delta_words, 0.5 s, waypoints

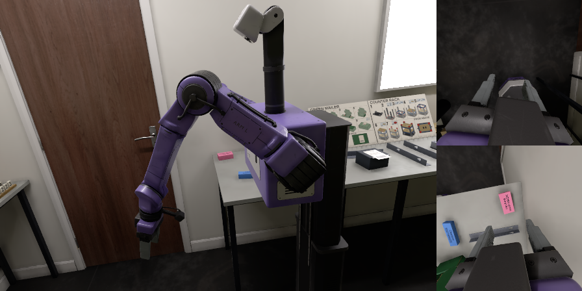R -11 439 1585, -3 99 14, -12 -14 98, 71. L -277 571 660, -22 97 3, 16 0 99, 61. Base. Camera 695, -3 35 94, 100 10 0

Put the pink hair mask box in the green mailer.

R left 5 down 216 away 16 tipaway 2 ccw 3 L near 1 B500500500
